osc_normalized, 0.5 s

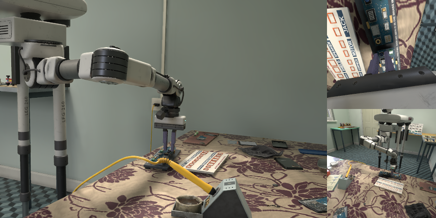R 558 320 48, -1 0 -100, -92 -39 1, 17. Base. Camera 1211 -631 332, -58 81 -12, 81 59 4

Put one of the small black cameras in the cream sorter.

[-0.002, 0.000, -0.036, 0.000, 0.000, 0.000, 0.82, 0.000, 0.000, 0.000]
